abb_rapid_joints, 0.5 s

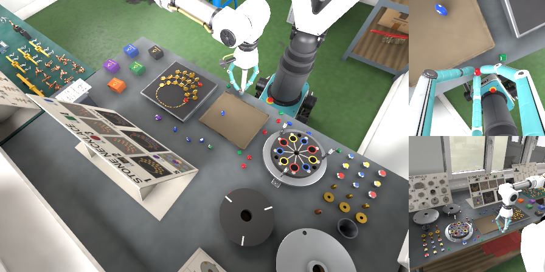R joints 108 50 -98 130 -90 85 55, 388 -126 20, 0 0 -100, -90 -43 0, 11, tips 0 -11 199, 12 7 200, -9 5 199. Torso joints 188. Base. Camera 898 60 668, -37 -29 -88, -51 86 -7
MoveAbsJ [108.4,50.2,-98.4,130.4,-90.1,84.7,54.5], vmax, fine, tool0;
g_MoveTo 10.9;
Set_thumb [0.0,-11.4,199.4];
Set_index [12.2,7.0,199.8];
Set_middle [-8.5,5.4,199.5];
Set_torso [188.0];
Set_base [0.0,0.0,0.0];

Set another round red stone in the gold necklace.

MoveAbsJ [110.4,53.5,-96.8,128.5,-87.0,86.7,49.3], vmax, fine, tool0;
g_MoveTo 0.0;
Set_thumb [0.0,-7.2,198.3];
Set_index [6.0,3.1,197.8];
Set_middle [-4.5,2.3,197.5];
Set_base [0.0,0.1,0.0];
